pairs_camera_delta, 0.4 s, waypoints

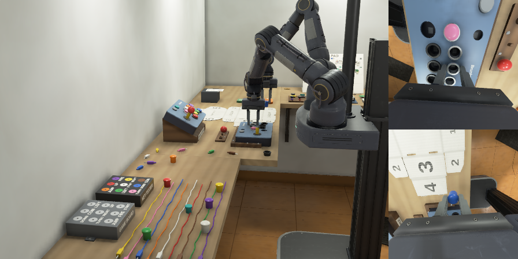R 380 -151 2320, 2 96 27, 98 4 -19, 26. L 294 -33 2194, 2 96 28, -98 -4 19, 33. Base. Camera 640, -2 -96 -28

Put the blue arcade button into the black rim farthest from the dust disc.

R: position x=+0 y=+0 z=+0 rotation rx=+0.1 ry=+0.0 rz=+0.1 grip=-26 | L: position x=+1 y=+6 z=+1 rotation rx=-0.5 ry=+0.0 rz=+0.0 grip=+15 | base forward=+0 left=+0 turn_left=+0.0
